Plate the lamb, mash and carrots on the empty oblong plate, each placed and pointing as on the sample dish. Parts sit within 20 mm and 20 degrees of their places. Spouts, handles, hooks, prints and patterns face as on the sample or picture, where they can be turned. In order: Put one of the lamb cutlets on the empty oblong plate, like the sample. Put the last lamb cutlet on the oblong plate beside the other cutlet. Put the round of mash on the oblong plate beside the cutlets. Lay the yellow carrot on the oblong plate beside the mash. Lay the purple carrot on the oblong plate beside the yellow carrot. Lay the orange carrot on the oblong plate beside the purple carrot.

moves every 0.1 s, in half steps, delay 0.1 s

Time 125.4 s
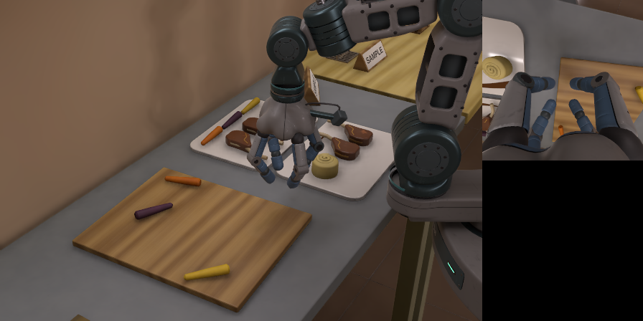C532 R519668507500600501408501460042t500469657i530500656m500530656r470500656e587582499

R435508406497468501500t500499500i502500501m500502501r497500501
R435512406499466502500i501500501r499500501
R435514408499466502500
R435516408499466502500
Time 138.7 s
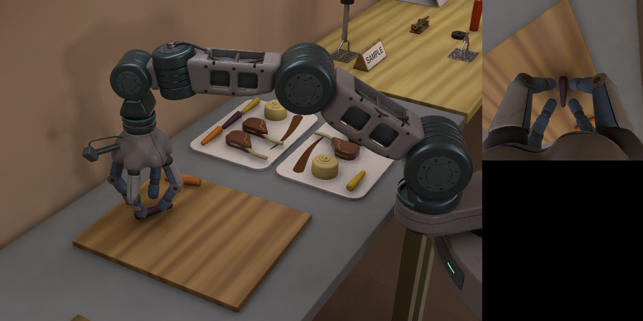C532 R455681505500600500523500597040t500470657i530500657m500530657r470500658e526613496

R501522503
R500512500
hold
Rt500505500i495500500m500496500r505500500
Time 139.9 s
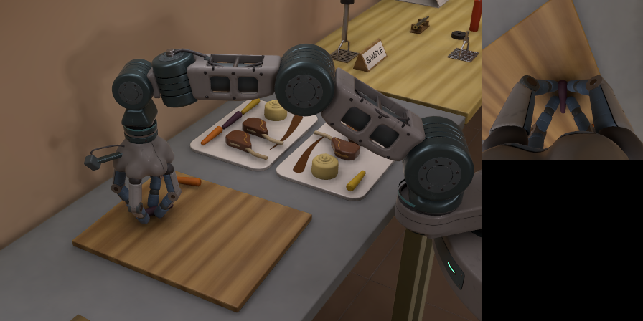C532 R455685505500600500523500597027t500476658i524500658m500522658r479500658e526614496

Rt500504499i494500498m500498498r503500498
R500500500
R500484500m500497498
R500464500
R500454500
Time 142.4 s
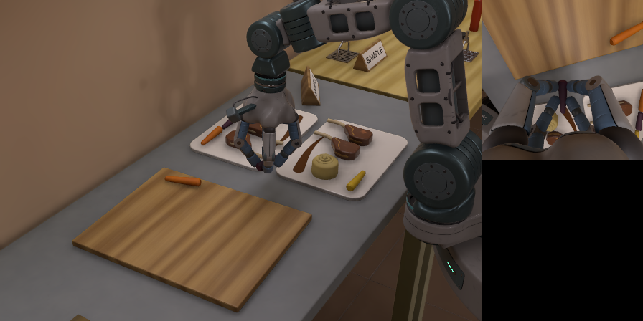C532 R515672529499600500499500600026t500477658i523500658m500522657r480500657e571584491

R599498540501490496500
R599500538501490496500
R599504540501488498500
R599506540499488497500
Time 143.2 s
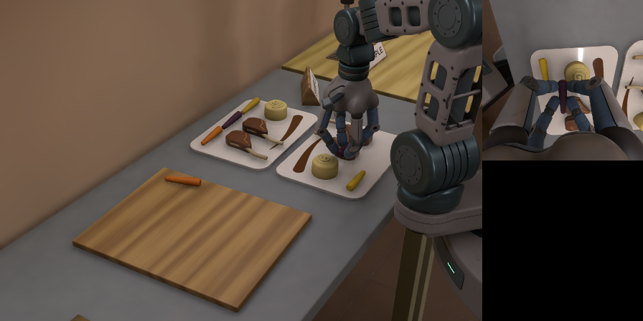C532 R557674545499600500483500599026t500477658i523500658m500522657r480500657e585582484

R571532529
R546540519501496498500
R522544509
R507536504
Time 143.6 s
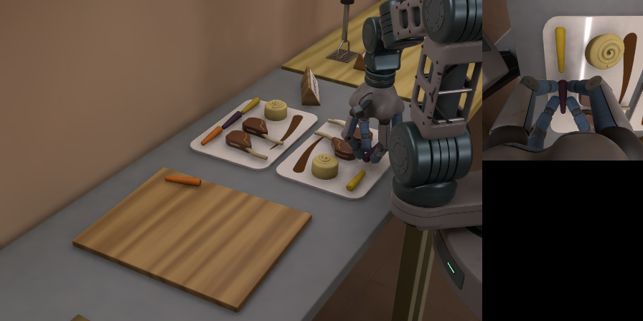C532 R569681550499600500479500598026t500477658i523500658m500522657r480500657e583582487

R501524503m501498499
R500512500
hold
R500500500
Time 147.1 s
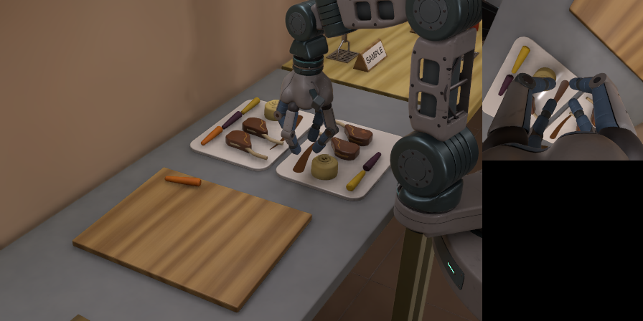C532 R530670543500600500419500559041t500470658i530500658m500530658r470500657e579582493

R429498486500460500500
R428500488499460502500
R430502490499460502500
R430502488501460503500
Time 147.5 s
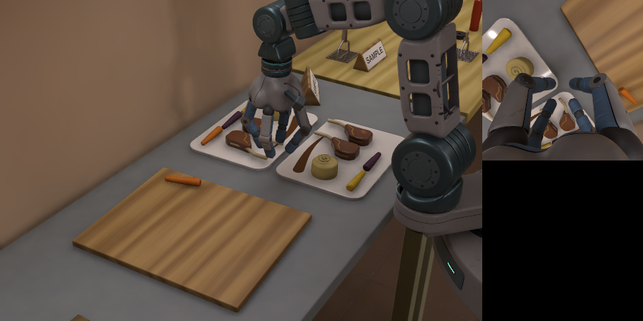C532 R515670540501600500406501533041t500470658i530500658m500530658r470500657e571583498

R429502486501462503500
R429504486499462502500e452518512
R428506488500460500500
R428508488500460500500
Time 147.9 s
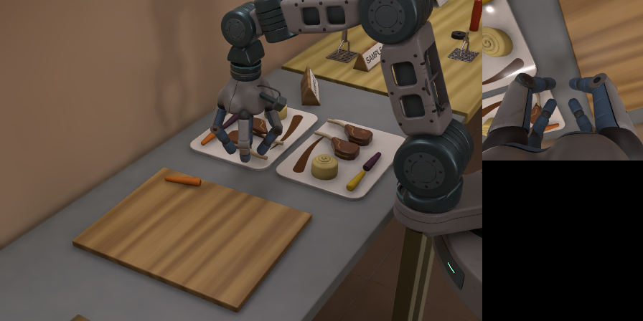C532 R500671537500600500400500505041t500470658i530500658m500530658r470500657e562586502

R430508488499460502500
R430510488499462502500
R431512486499462502500
R431514486501462503500
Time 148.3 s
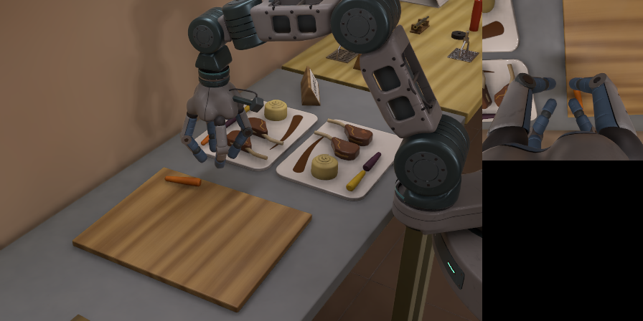C532 R485672534501600500403501476041t500470658i530500658m500530658r470500657e551591505

R436516490501464503500
R451516491499472502500
R466514494499482502500
R484506499
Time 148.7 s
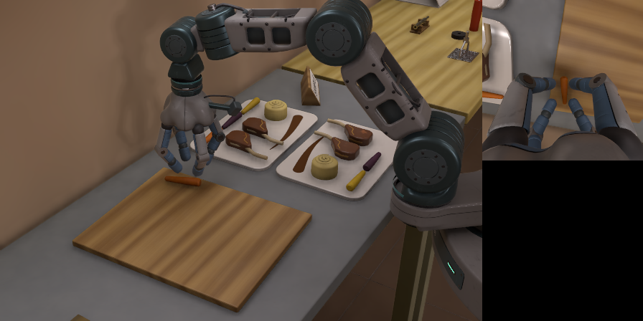C532 R473676532500600500411500454041t500470658i530500658m500530658r470500657e541597508

hold
R500500500500500500500
hold
hold
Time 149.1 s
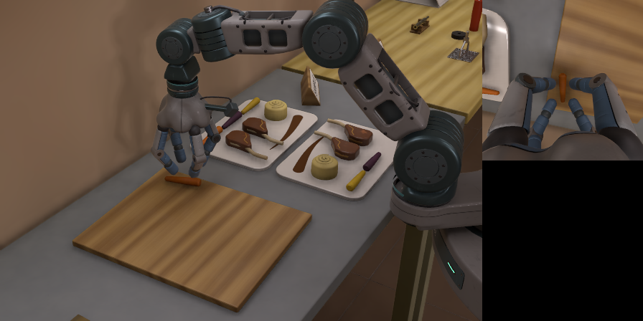C532 R472676532500600500412500452041t500470658i530500658m500530658r470500657e539599509

R502512501
R500524500
R500532500
R501532498
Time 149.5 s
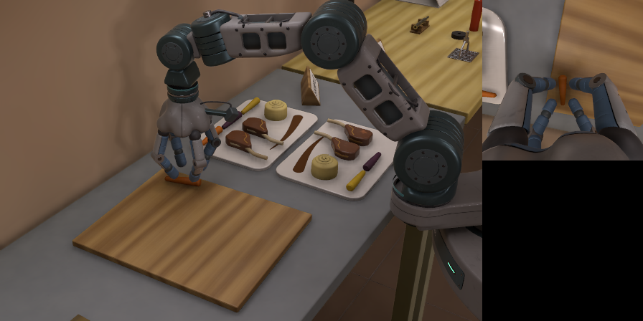C532 R472680532500600500412500452041t500470658i530500658m500530658r470500657e539599509

R501528498
R500522500
R500512500
hold
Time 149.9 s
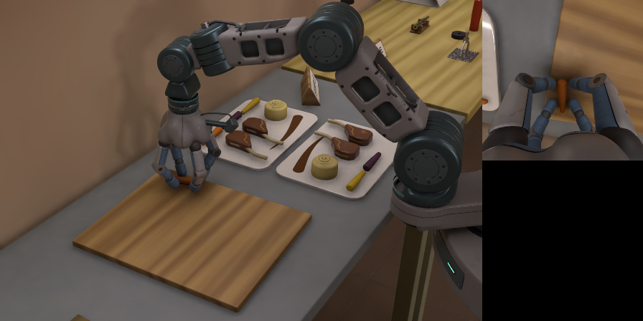C532 R472685532500600500412500452041t500470658i530500658m500530658r470500657e538600509

R500502500
Rt500505500i495500500m500494500r504500501
Rr504500500
Rt500505500i494500500r505500500
Rt500505500i494500500m500494500r505500500
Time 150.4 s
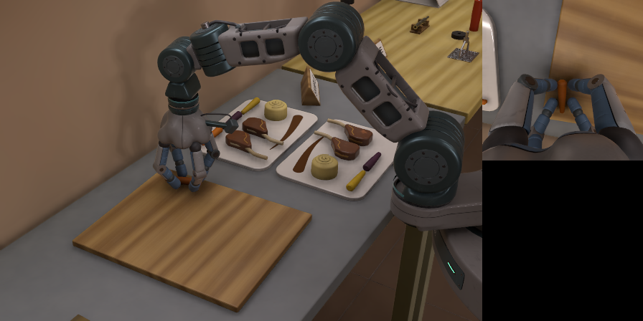C532 R472685532500600500412500452033t500474658i526500658m500526658r473500658e538600509

Rt500505500i495500500m500494500r505500500
Rt500501500i499500500m500494500r505500500
Rm500494500r505500500
Rt500503499i497500499m500497499r502500499
R502500501t500505498i493500498m500496498r503500498
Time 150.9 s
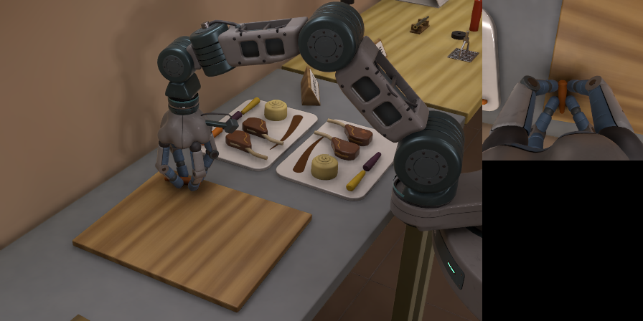C532 R472685532500600500412500452025t500476658i524500658m500520658r478500658e538600509

R502484501
R500466500i494500498
R500454500r504500499
R499458502
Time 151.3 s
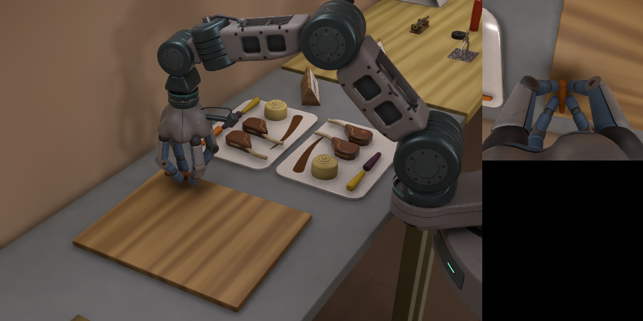C532 R472680532500600500412500452024t500477658i523500658m500520658r478500657e539599509

R499474502
R500490500
hold
hold
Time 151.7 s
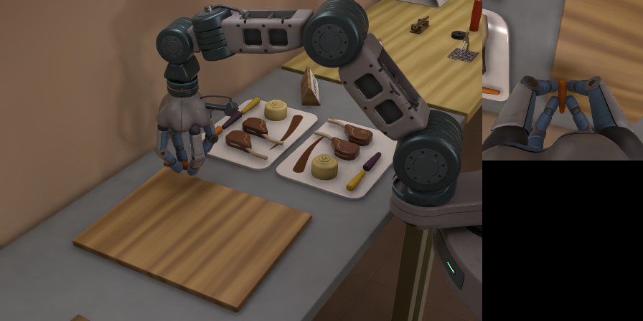C532 R472676532500600500412500452024t500477658i523500658m500520658r478500658e540598509

hold
R515500505500508500500
R534498511500516500500
R555494519500524500500
R568494524500532500500
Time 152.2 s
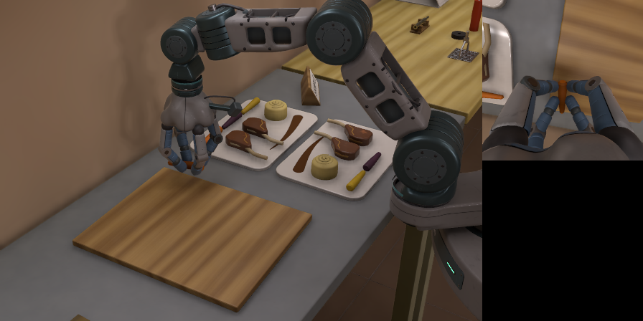C532 R475676533500600500410500457024t500477658i523500658m500520658r478500658e542596508

R574494524500536500500
R576494524500538500500
R576494524501538498500
R576496526501538498500
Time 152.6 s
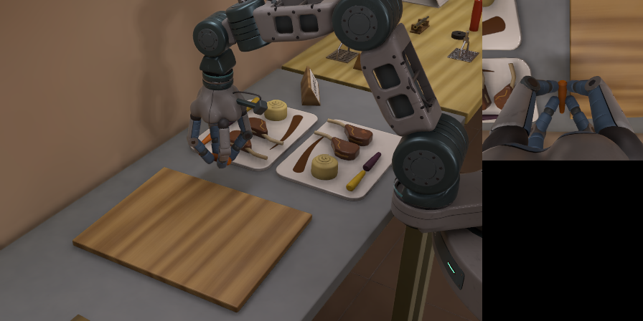C532 R490674538499600500402499481024t500477658i523500658m500520658r478500658e553590507

R576496526501538498500
R576496526500538500500
R576496524498536499500
R576498524499536497500e536492484
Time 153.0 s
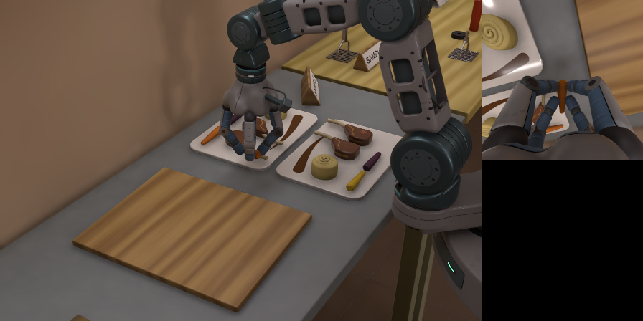C532 R506674543499600500400499509024t500477658i523500658m500520658r478500658e563585504

R576498526501538498500
R574498524501538498500
R576498526501538498500
R576500526499538497500
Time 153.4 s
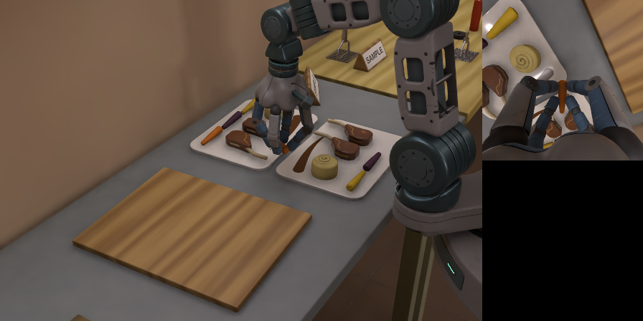C532 R522673549499600500407499536024t500477658i523500658m500520658r478500658e571583501

R574500524500536500500
R574500524500536500500
R576502526501538498500
R576502526499538497500
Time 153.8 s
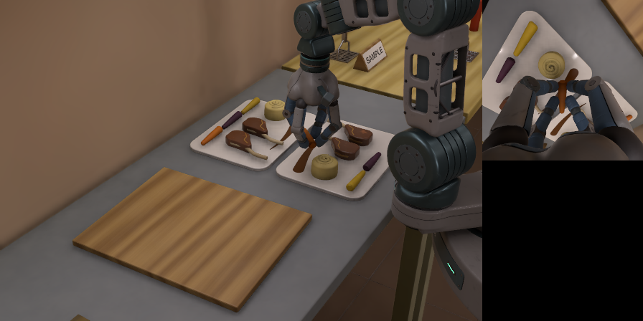C532 R538673554499600500420499560024t500477658i523500658m500520658r478500658e577582499

R576504526501538498500
R576506524500538500500
R574506524500538500500
R574508526501536498500
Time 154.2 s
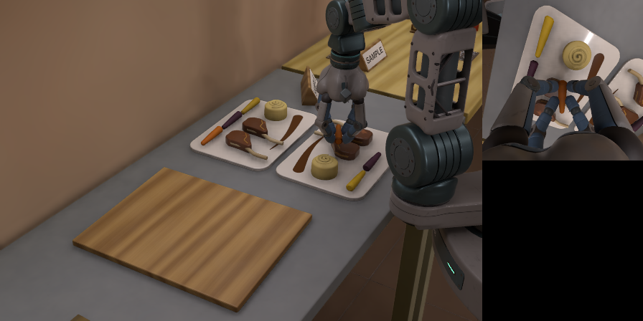C532 R554674559499600500439499580024t500478658i523500658m500520658r478500658e580582498

R574512526501536498500
R574516526498536499500
R572520523498536499500
R566524523501532498500
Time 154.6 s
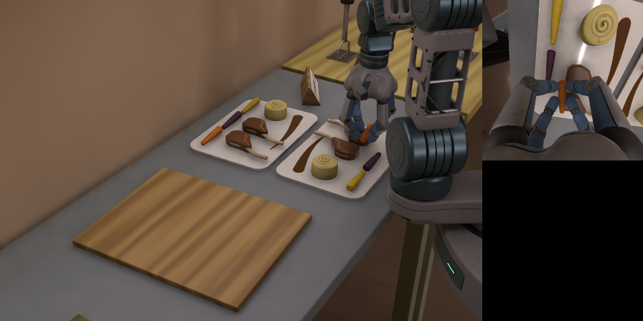C532 R570677565499600500463500593024t500478658i523500658m500520658r478500658e581582500

R551530516501520498500
R534536511501510498500
R519532506
R508524502
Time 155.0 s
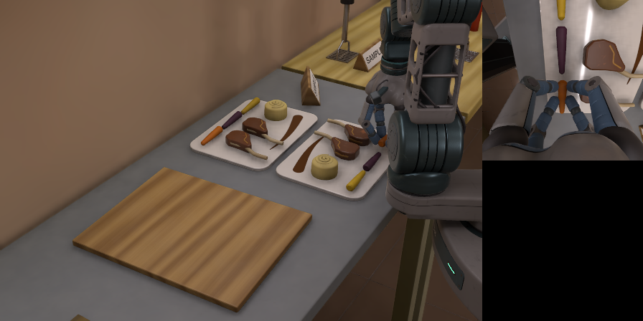C532 R581683569500600500478500598024t500478658i523500658m500520658r478500658e581582506

R502512501
hold
hold
Rt500501500i497500499m500498499r502500499
Rt500499500i501500500m500499500r501500500
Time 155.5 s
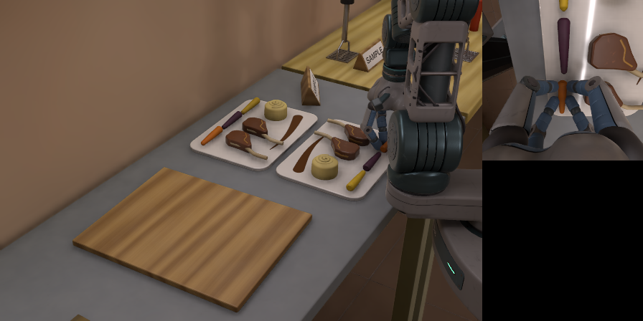C532 R582686569500600500479500598024t500477658i522500658m500520658r478500658e581582508

Rt500498500i502500500m500502500r498500500
Rt500496500i505500500m500505500r496500500
Rt500493500i508500500m500511500r492500500
Rt500492500i508500500m500512500r492500500
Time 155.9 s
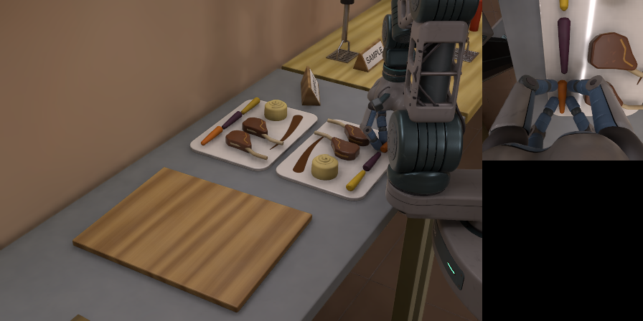C532 R582686569500600500479500598029t500474658i525500658m500522658r476500658e581582508

Ri507500500m500510500r495500500
Rt500498499m500507499
Rt500501500i503500500r500500499
Rt500502499i498500499m500497499r503500499
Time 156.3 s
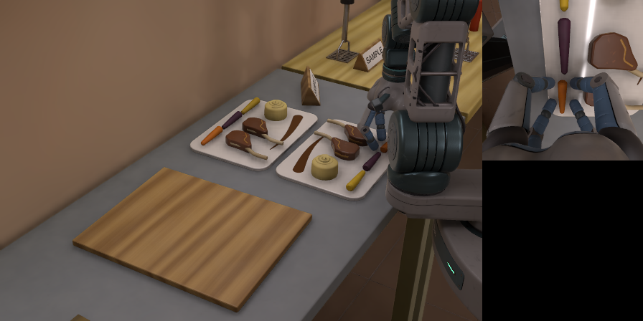C532 R582686569500600500479500598047t500468657i532500657m500533657r470500658e581582508

Rt500503500i495500499m500493499r505500499
Rt500502499r504500499
hold
R500496500t500500501i501500501m500501501r497500501
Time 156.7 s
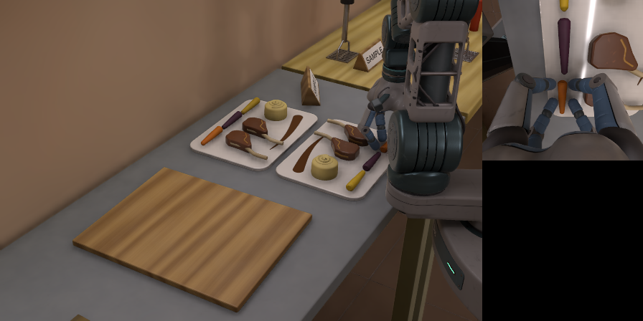C532 R582686569500600500479500598038t500471657i528500657m500528656r474500657e581582508

R501482503
R504466508i502500501
R514448521
R526436538t500495499i506500500m500506500r494500500
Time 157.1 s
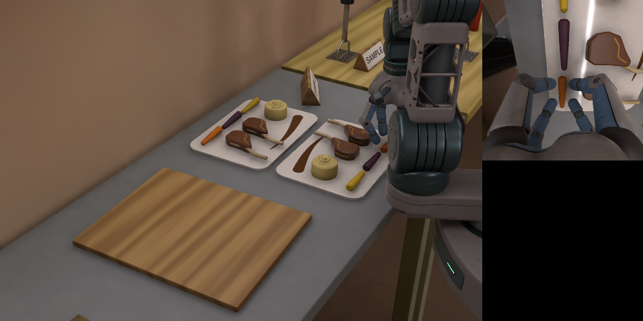C532 R583681570500600500479500598040t500470658i529500657m500529657r471500657e581582507

R534432551t500485499i515500500m500515500r485500500
R537436554t500486500
R536442553
R532450550m500504500
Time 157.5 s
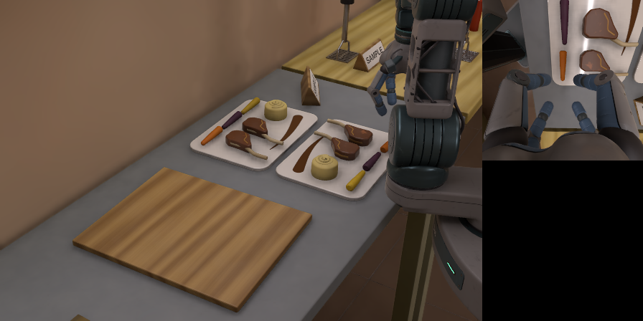C532 R590667580500600500479500598066t500457657i541500658m500542657r459500658e582582510

R525468539
R519484527
R510494514
R503498503
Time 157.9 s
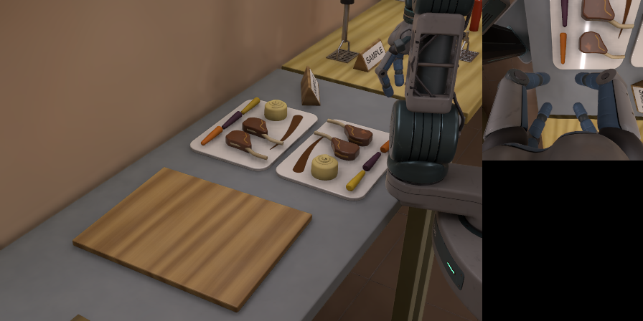C532 R595661587500600500479500598069t500456658i544500658m500544657r456500658e584582517

hold
hold
hold
hold
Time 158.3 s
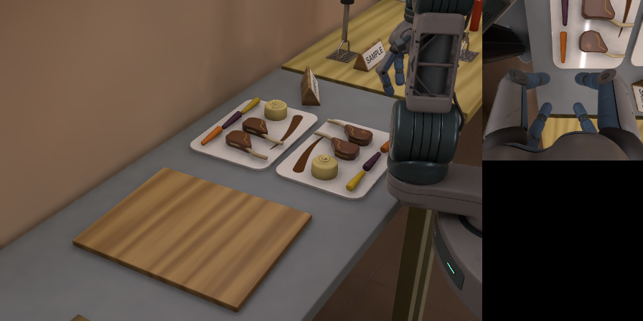C532 R595661587500600500479500598069t500456658i544500658m500544657r456500658e584582517

hold
hold
hold
hold
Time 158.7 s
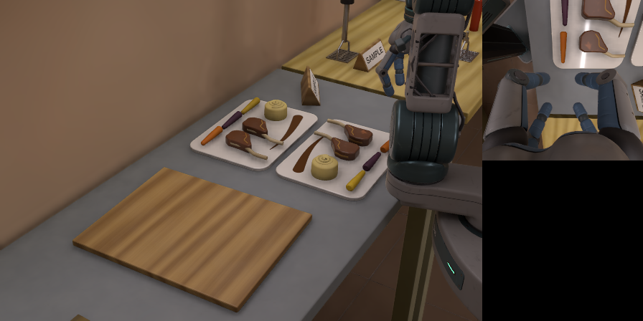C532 R595661587500600500479500598069t500456658i544500658m500544657r456500658e584582517

hold
hold
hold
hold
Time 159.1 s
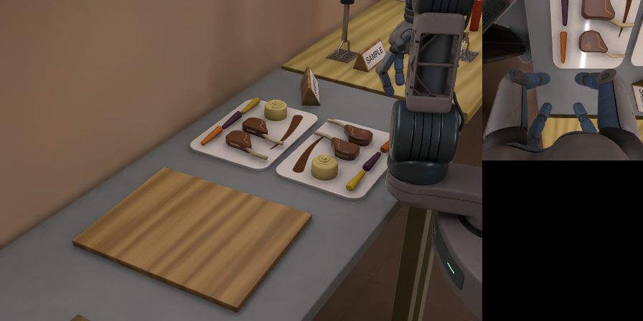C532 R595661587500600500479500598069t500456658i544500658m500544657r456500658e584582517

done
